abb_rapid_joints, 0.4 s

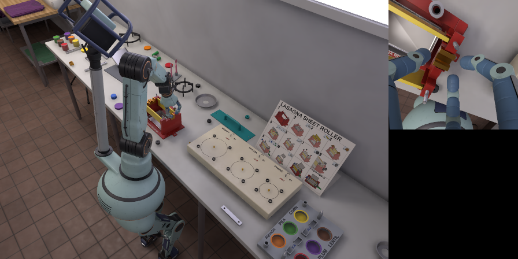R joints -27 -5 135 -16 34 133, 305 129 142, 19 -1 -98, -7 -100 0, 37, tips 0 -42 147, 17 10 147, -16 9 147. Torso joints 261. Base. Camera -524 -873 1250, 51 51 -69, 71 -71 0
MoveAbsJ [-26.6,-5.3,135.1,-16.5,34.1,133.4], vmax, fine, tool0;
g_MoveTo 37.1;
Set_thumb [0.0,-41.7,146.9];
Set_index [16.7,9.5,146.7];
Set_middle [-16.4,9.1,146.5];
Set_torso [261.1];
Set_base [0.0,0.0,0.0];

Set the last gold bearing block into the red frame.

MoveAbsJ [-37.6,-0.8,122.6,-14.9,45.7,123.4], vmax, fine, tool0;
g_MoveTo 37.7;
Set_thumb [0.0,-42.2,147.6];
Set_index [16.7,9.5,146.4];
Set_middle [-16.8,9.2,146.7];
Set_base [-0.1,0.1,0.0];
